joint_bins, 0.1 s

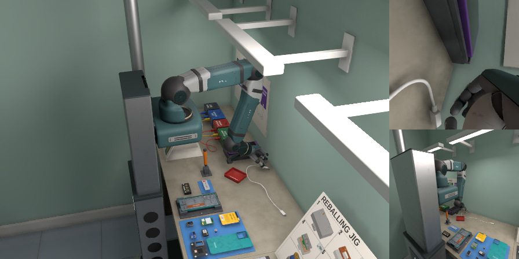R joints -8 78 123 -79 -62, 488 39 30, 59 -45 -67, 60 80 0, 0, tips 18 34 107, 19 55 108, 6 43 74. Torso joints 810. Base. Camera -161 -1259 1095, 19 83 -52, 97 -24 -3

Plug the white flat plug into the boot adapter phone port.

128 128 128 128 128 1 128 129 128 128 128 128 128 128 128 128 128 128 128
